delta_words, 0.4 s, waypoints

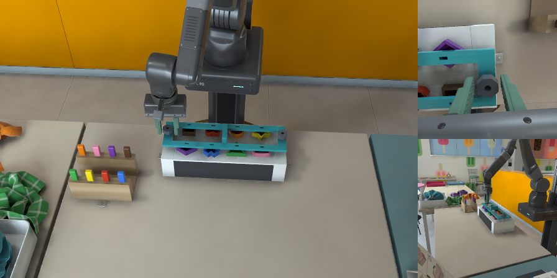R -121 1004 949, 0 100 0, -100 0 3, 36. Base. Camera 1125, 0 74 67, 100 0 0

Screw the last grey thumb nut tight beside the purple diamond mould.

R right 0 ccw 46 B500500500
